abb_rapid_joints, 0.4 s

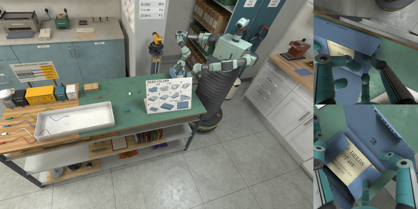R joints 60 73 -80 136 -157 78 -35, 429 -303 76, 48 10 -87, -8 -98 -16, 125, tips 0 -99 137, 38 23 147, -60 34 146. L joints 98 -8 -123 91 -97 44 -165, 419 -170 43, 2 -32 -95, -33 89 -30, 9, tips 0 0 147, 17 -10 108, -16 -10 108. Torso joints 383. Base. Camera 1660 519 1162, -51 -43 -74, -72 69 10
T_ROB_R: MoveAbsJ [60.5,72.7,-79.9,135.7,-156.6,78.3,-35.4], vmax, fine, tool0;
T_ROB_R: g_MoveTo 125.3;
T_ROB_R: Set_thumb [0.0,-98.9,137.2];
T_ROB_R: Set_index [38.3,22.7,146.9];
T_ROB_R: Set_middle [-59.7,33.6,145.9];
T_ROB_L: MoveAbsJ [97.7,-7.7,-122.6,91.3,-97.4,44.4,-165.1], vmax, fine, tool0;
T_ROB_L: g_MoveTo 9.5;
T_ROB_L: Set_thumb [0.0,0.0,146.5];
T_ROB_L: Set_index [16.8,-9.8,108.5];
T_ROB_L: Set_middle [-16.1,-9.8,108.5];
Set_torso [383.2];
Set_base [0.0,0.0,0.0];

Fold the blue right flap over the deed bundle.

T_ROB_R: MoveAbsJ [77.2,56.7,-98.6,131.7,-165.6,105.8,-40.0], vmax, fine, tool0;
T_ROB_R: g_MoveTo 128.6;
T_ROB_R: Set_thumb [0.0,-99.2,136.6];
T_ROB_R: Set_index [38.4,22.2,146.8];
T_ROB_R: Set_middle [-61.9,39.4,147.9];
T_ROB_L: MoveAbsJ [97.7,-7.7,-122.6,91.3,-97.5,44.3,-164.9], vmax, fine, tool0;
T_ROB_L: g_MoveTo 9.8;
T_ROB_L: Set_thumb [0.0,0.6,147.5];
T_ROB_L: Set_index [16.1,-10.2,108.5];
T_ROB_L: Set_middle [-16.1,-9.9,108.4];
Set_base [0.0,-0.1,0.0];
